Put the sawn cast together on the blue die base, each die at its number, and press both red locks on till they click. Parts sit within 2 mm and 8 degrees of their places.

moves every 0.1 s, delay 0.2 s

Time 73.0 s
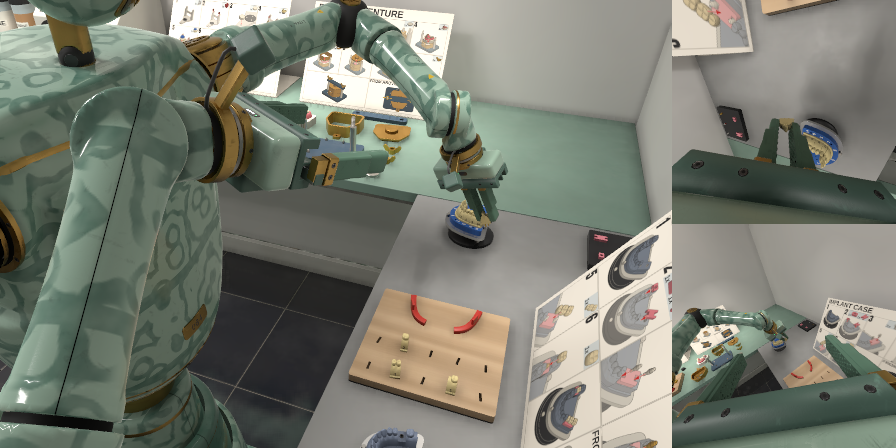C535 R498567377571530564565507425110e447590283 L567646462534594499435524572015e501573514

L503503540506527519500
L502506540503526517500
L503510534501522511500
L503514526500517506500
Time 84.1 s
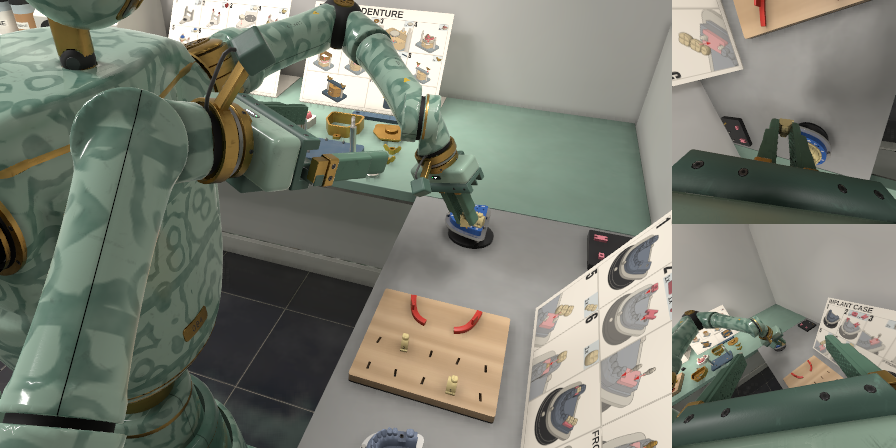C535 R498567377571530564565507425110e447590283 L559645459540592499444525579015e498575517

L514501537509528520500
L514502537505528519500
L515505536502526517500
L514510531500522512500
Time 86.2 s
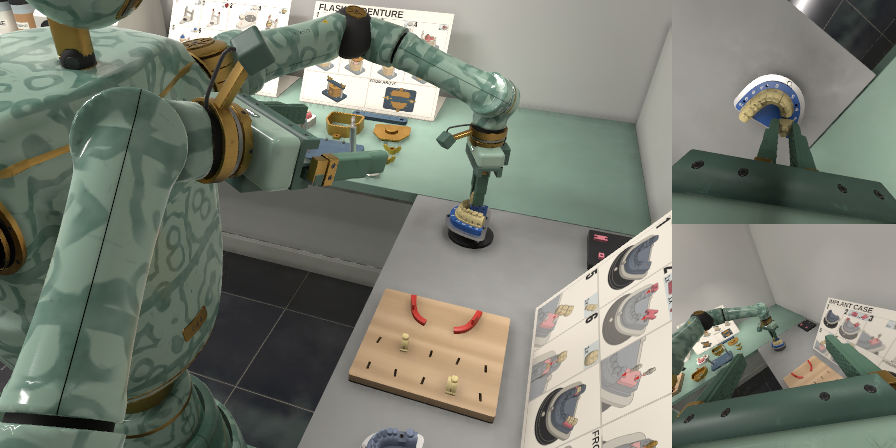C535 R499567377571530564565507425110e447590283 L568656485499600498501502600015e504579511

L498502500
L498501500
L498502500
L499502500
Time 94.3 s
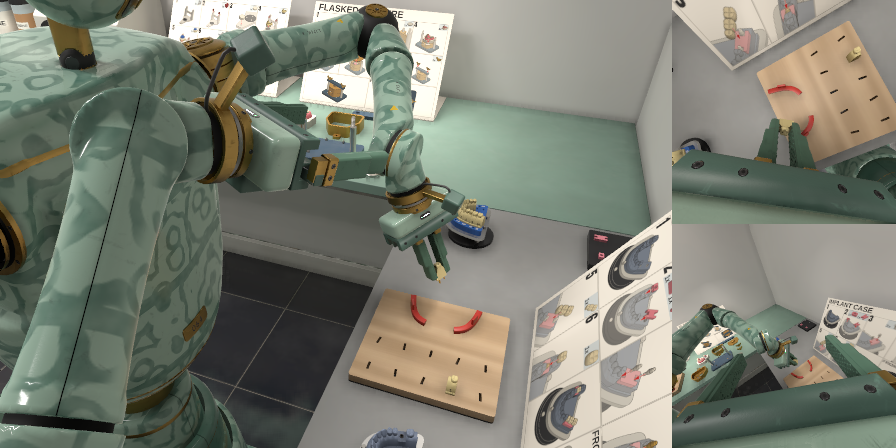C535 R498567377571530564565507425110e447590283 L541649425541590485414532460015e511575502

L519496530520528492500
L518496530520528494500e488496514
L518496530520528495500e488494514
L517496530521528495500
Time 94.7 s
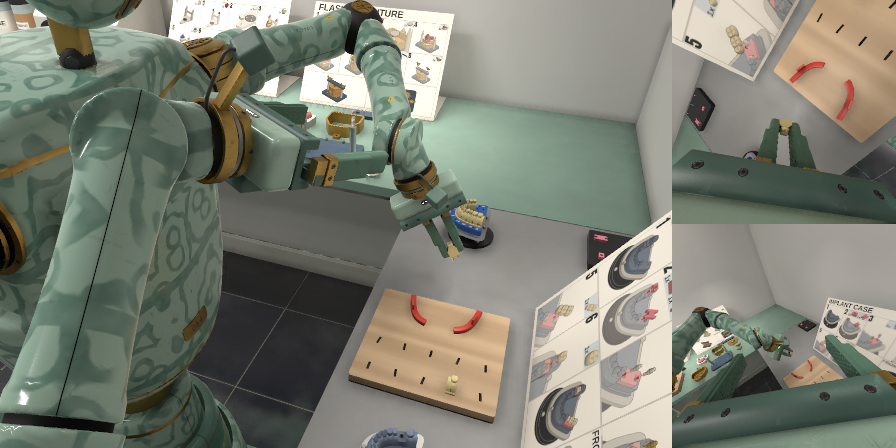C535 R499567377571530564565507425110e447590283 L550647439548587490414549513015e505575510

L517496530521528497500e488505513
L517496531521529499500e488506513
L516497531520529503500
L516498530518529508500
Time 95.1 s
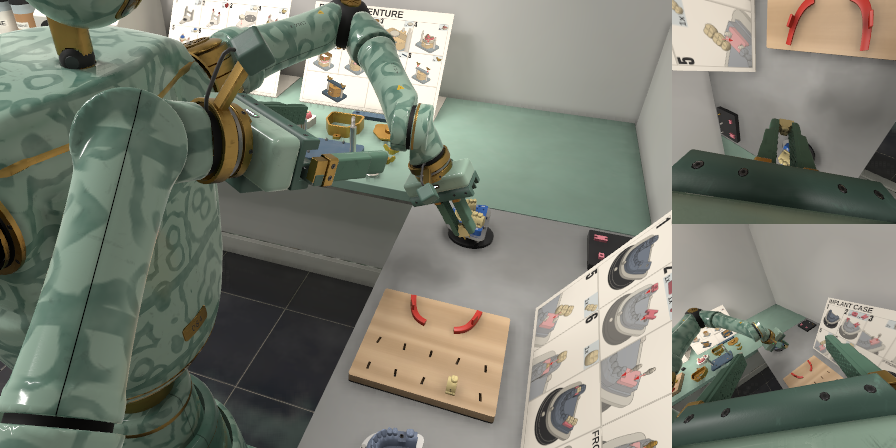C535 R499567377571530564565507425110e447589283 L557646452548588496431540560015e500575515

L516498530516528512500
L514498530514528515500
L514499531511529517500
L514500532508530518500
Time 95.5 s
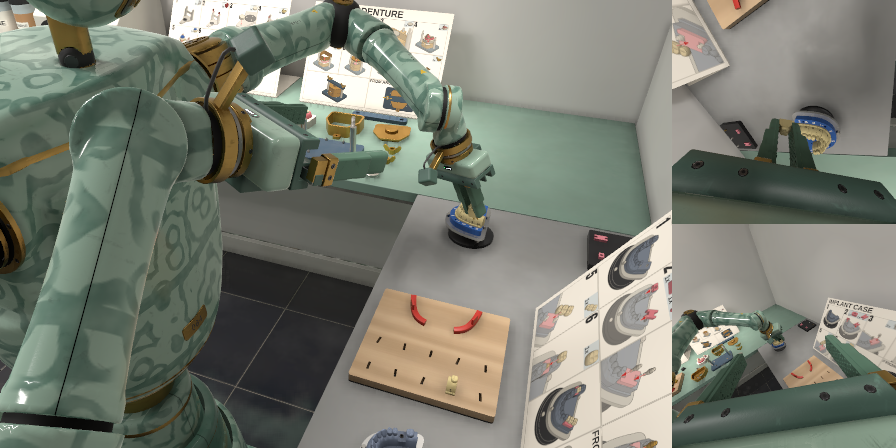C535 R499567377571530564565507425110e447590283 L563645463534594500454517587015e499574516

L515503533505529517500
L516505532502528515500
L515509528501524510500
L512513523500518506500
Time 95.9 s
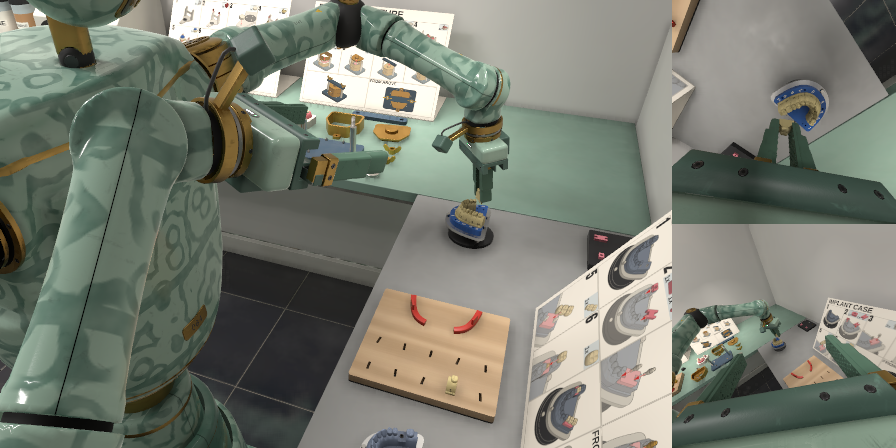C535 R499567377571530564565507425110e447590283 L570647478506600499496501600015e504575511

L507515514500510502500
L503513506
L501509502
L500505501
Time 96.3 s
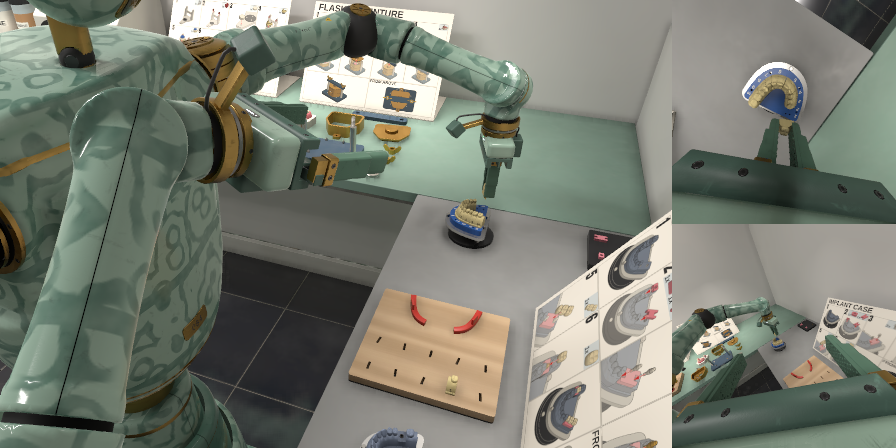C535 R499567377571530564565507425110e447590283 L573652485500600498513502599015e507578508

hold
hold
hold
L499500500501500500500
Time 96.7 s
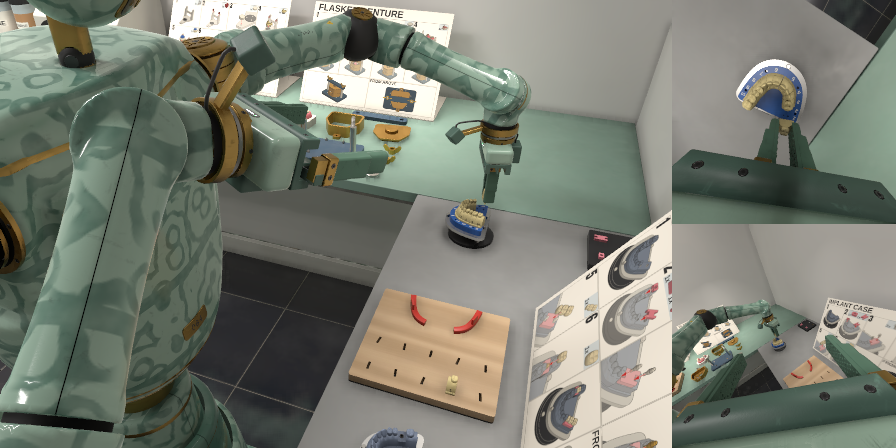C535 R499567377571530564565507425110e447590283 L573654485501600498513502599015e507578508

L497502500
L495503500501500501500
L494504500501500501500
L495504500501500501500
L496504501
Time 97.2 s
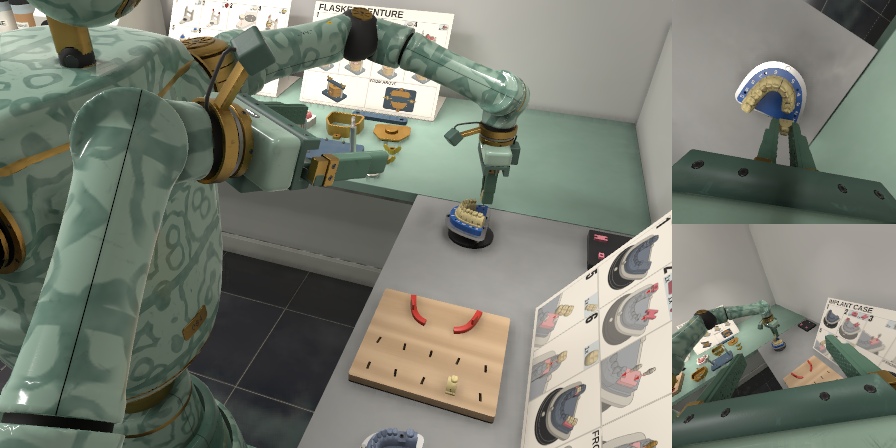C535 R499567377571530564565507425110e447590283 L572655485500600500513500599015e507579508

L497503501
L498503500
L499502500
L499501500
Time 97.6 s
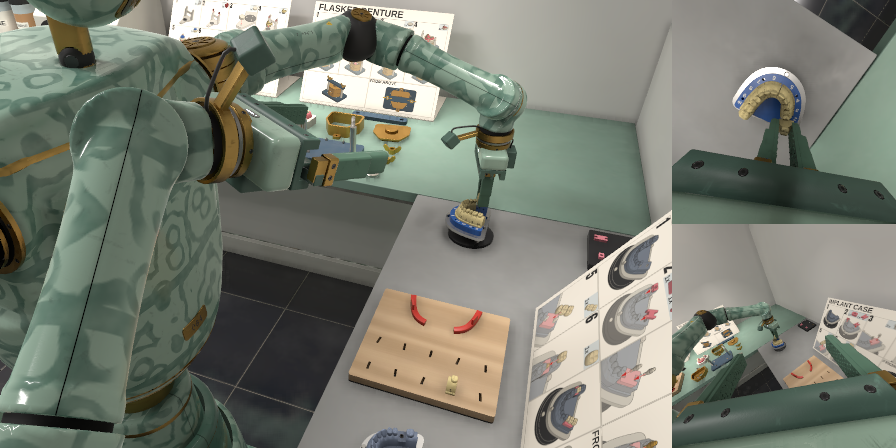C535 R499567377571530564565507425110e447590283 L571657485499600500513500599015e506579509

L499501500
L499502500e501498499
L499502500e502497498
L500502500
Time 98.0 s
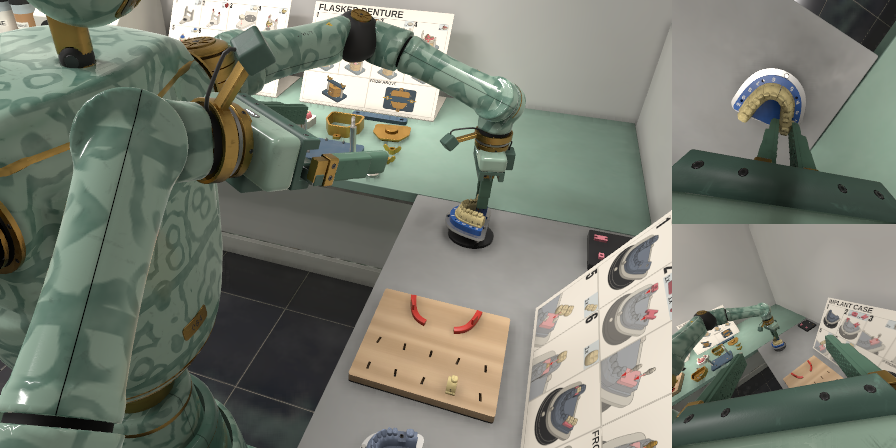C535 R499567377571530564565507425110e447590283 L570657485499600500513500599015e507579509

L500503500
L500505500
L500505500
hold
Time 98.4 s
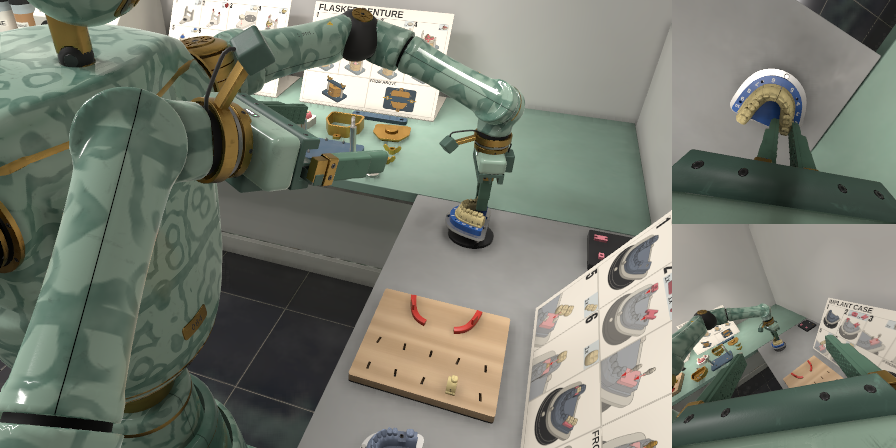C535 R498567377571530564565507425110e447590283 L570659485499600500513500599015e507579508

hold
L500500500500500500515
L500500500500500500507
hold
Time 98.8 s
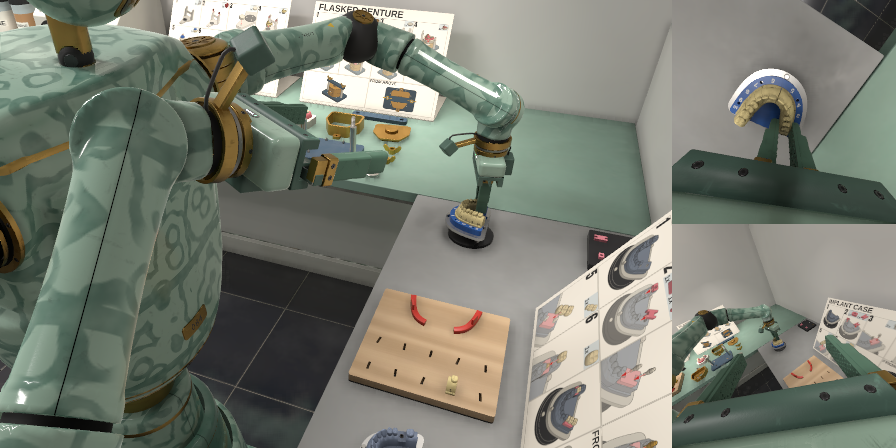C535 R498567377571530564565507425110e447590283 L570660485499600500513500599015e507579508

hold
L499497500
L499491500
L499484497501499499500
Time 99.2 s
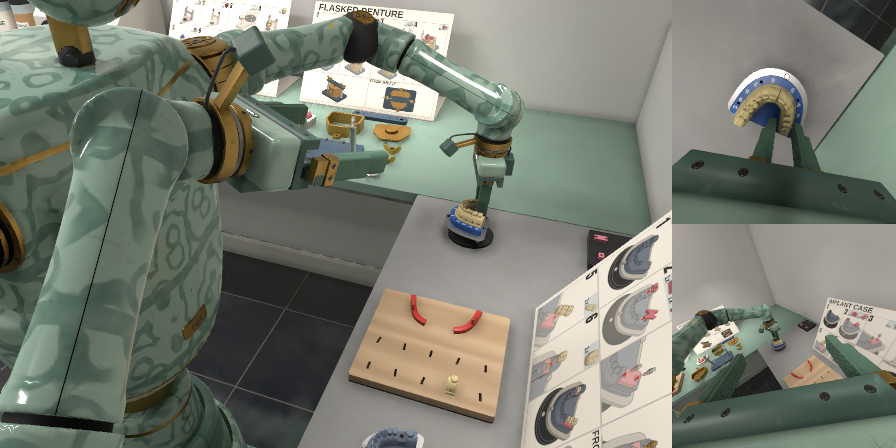C535 R499567377571530564565507425110e447590283 L571660485499600500513500599022e507579508

L497478491501495499500
L494475483500490497500
L492478472499482491500
L491482464498476485504
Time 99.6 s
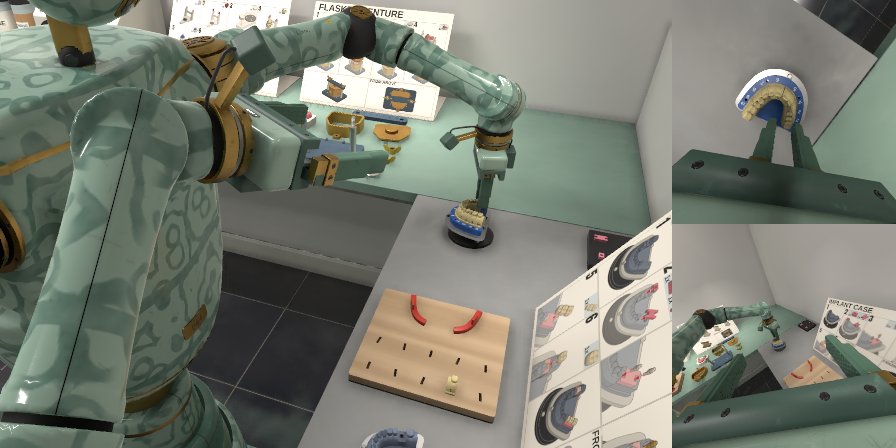C535 R499567377571530564565507425110e447590283 L570652481502600501506499600022e505576510

L491488461496473481500
L492493460493472480500
L492497461489472481500
L492498461485472482500e501499499
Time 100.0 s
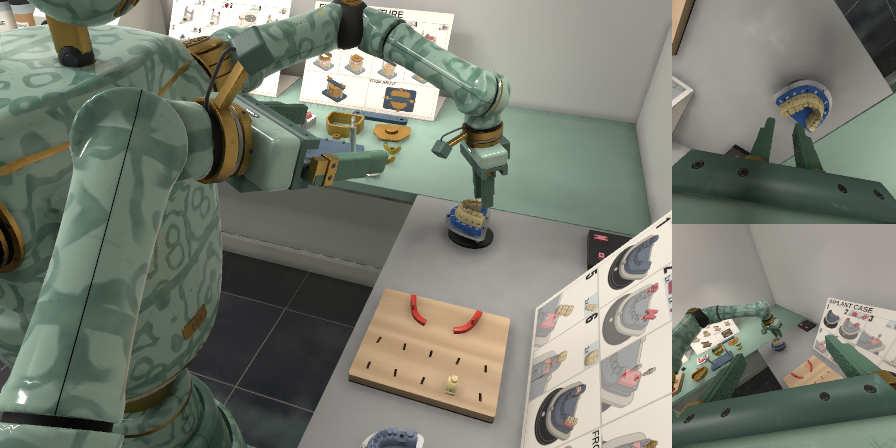C535 R498567377571530564565507425110e447590283 L567646468523597502475504597026e502574513

L490500461482472486500
L489500461480472490503
L489501461479471496500
L488502461478471501500
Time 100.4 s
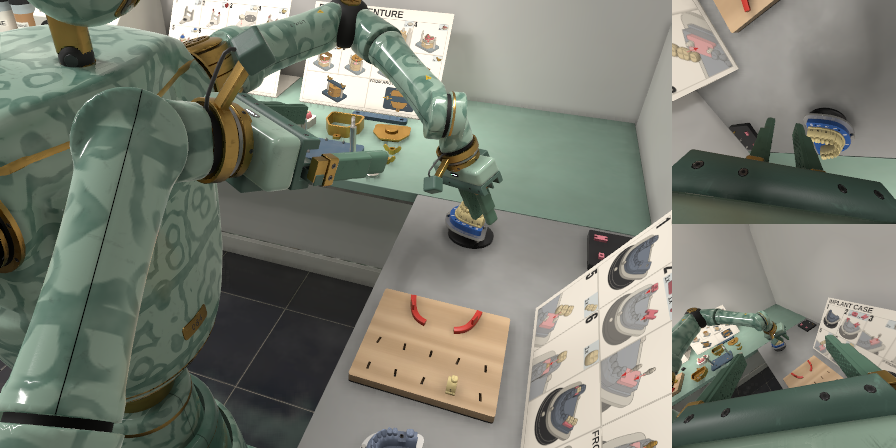C535 R498567377571530564565507425110e447590283 L564646451546589497443532576026e504574511

L488502462477471504500
L487501462478472505503
L487501462478472506500e514501479
L487502462478471507500e514500478
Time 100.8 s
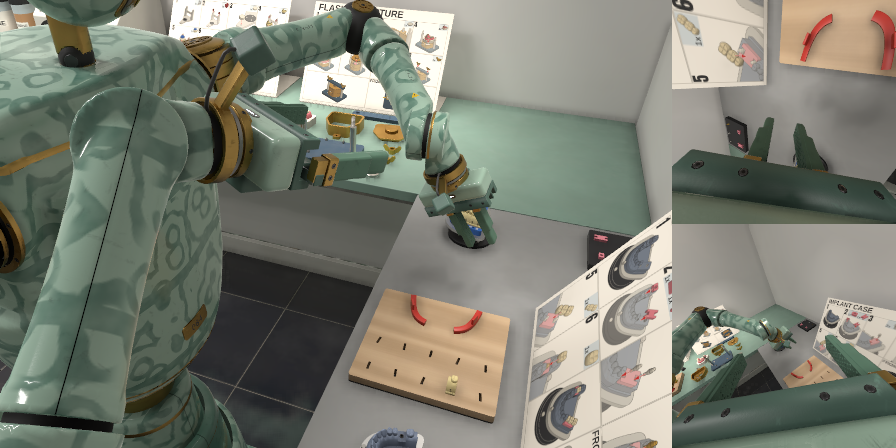C535 R499567377571530564565507425110e447590283 L559647435549587490419549533032e510575504

L488502462478471508500e514502475
L487502462480472509504
L486502462483472513500
L485503463486472517500
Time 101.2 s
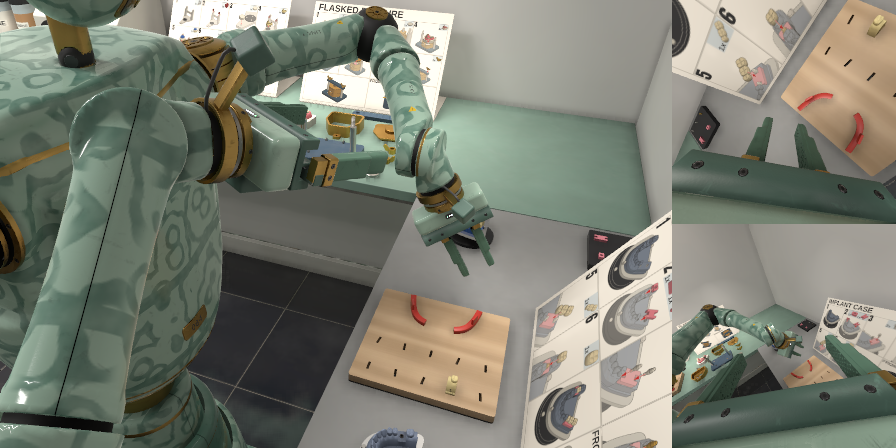C535 R499567377571530564565507425110e447590283 L554648417546587483412542476036e516576494

L485503464490472520500
L484504464494472521500
L483505464499472522500
L482507464503472522500
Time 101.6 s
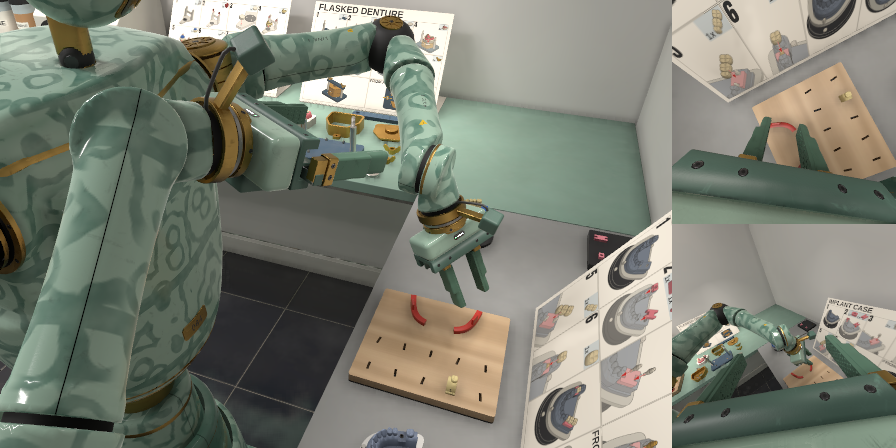C535 R499567377571530564565507425110e447590283 L548649403532593484421516441036e521576478

L483510463505473520500
L484513465506475517500
L487516471505480511500
L491518478503485505500
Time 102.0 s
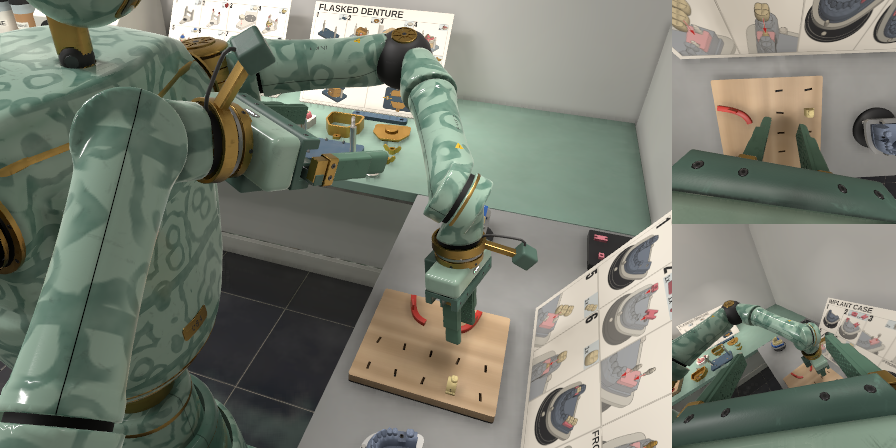C535 R499567377571530564565507425110e447590283 L541653388507600496449500414036e523576455

L495518487501492501500
L498514495
L499508499
hold
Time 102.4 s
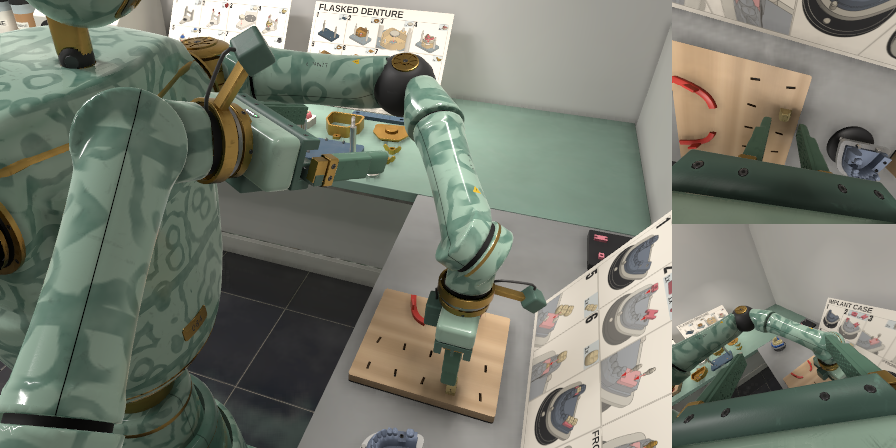C535 R499567377571530564565507425110e447590283 L538661379500600501466501406036e522580445

hold
L500499501
L501501502
L502504503499501500494
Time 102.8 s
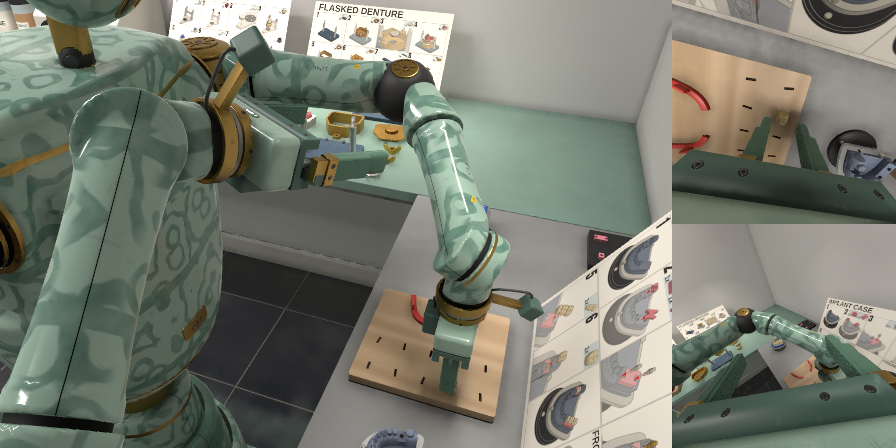C535 R498567377571530564565507425110e447590283 L538662380500600500465500406036e522581445

L501508502
L500511501500500500496
L500511500
L500509500500500500496
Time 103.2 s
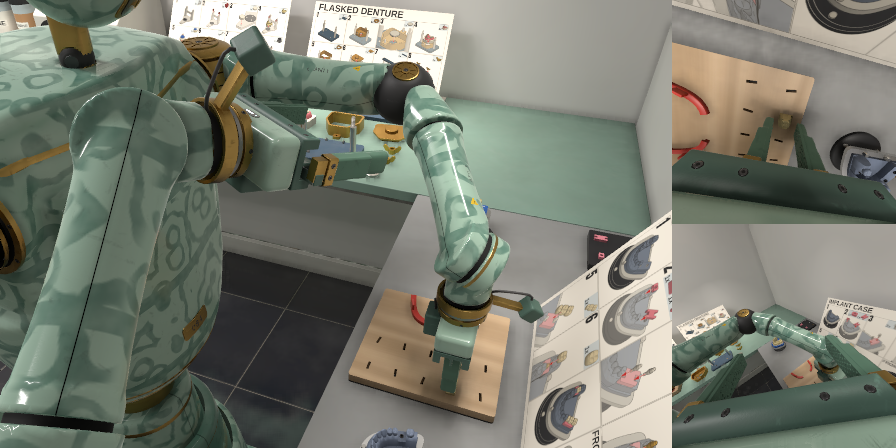C535 R499567377571530564565507425110e447590283 L539665380500600500465500406026e522583445

L499505500
L499503500
hold
L500500500
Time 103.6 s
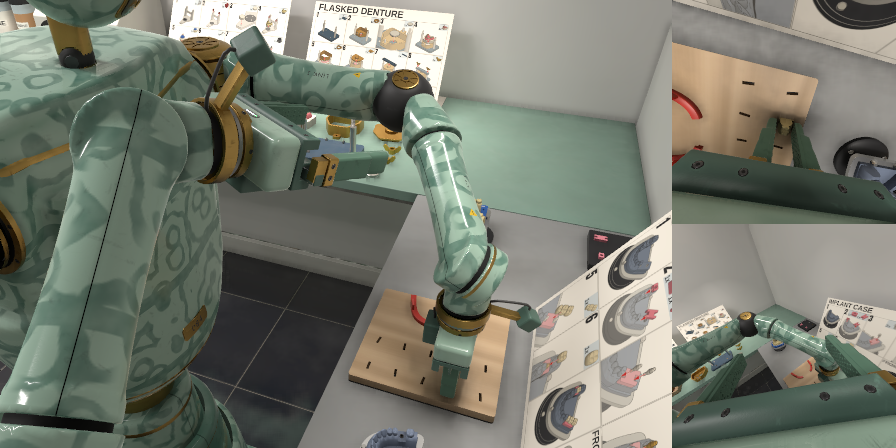C535 R499567377571530564565507425110e447590283 L539668380500600500465500406022e522585445

L500499500500500500478
hold
hold
hold
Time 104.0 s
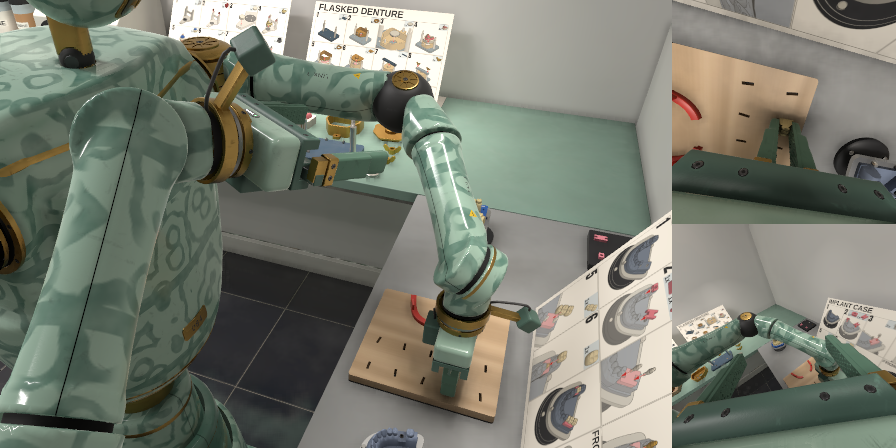C535 R499567377571530564565507425110e447590283 L539668380500600500465500406015e522585445

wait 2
L500492501
L500484503500501500500e501487504
L503477508499507498500e502483513
L506474514497513495500e503482525
L510474523495520490500
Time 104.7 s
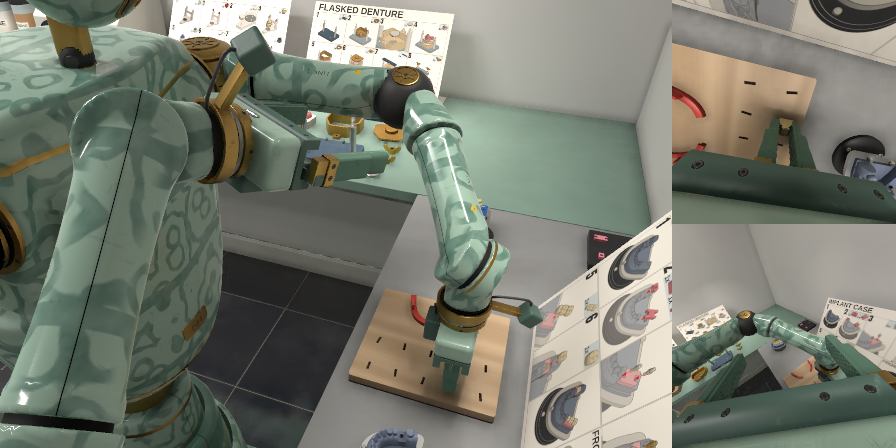C535 R499567377571530564565507425110e447590283 L539662381501600499461500408015e523581447

L515477531493525485500
L517482535494527481500
L517486535496527479500
L517489534500527477500
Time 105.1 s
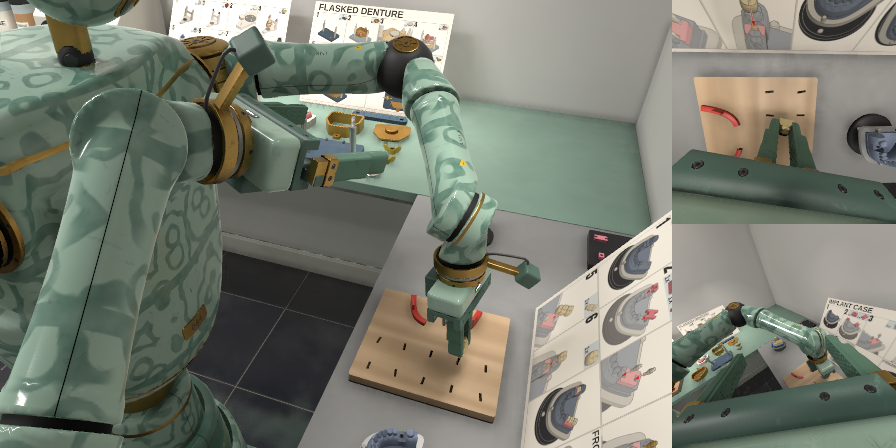C535 R499567377571530564565507425110e447590283 L544654391516598489437502423015e523576467

L517491535504527477500
L516494536509527479500
L516495538513527483500
L516496538517527487500
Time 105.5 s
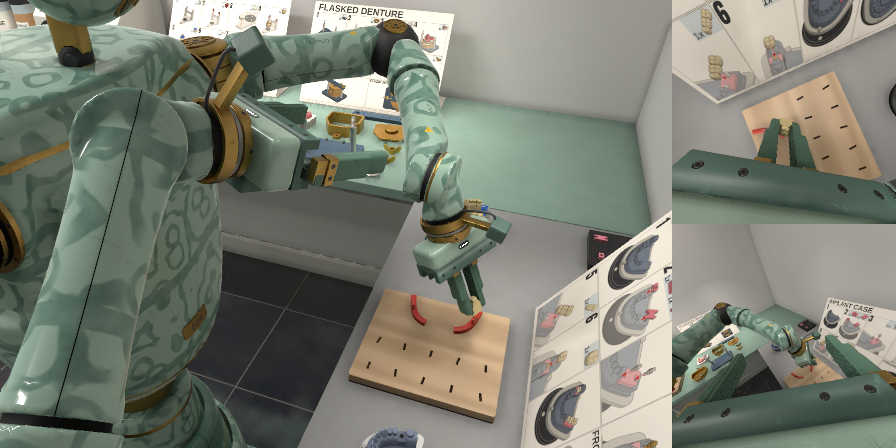C535 R498567377571530564565507425110e447590283 L551649406540590480416527454015e519577487

L515496538519528490500
L514497538521528491500e488492523
L513496538522528492500
L513497538522528493500
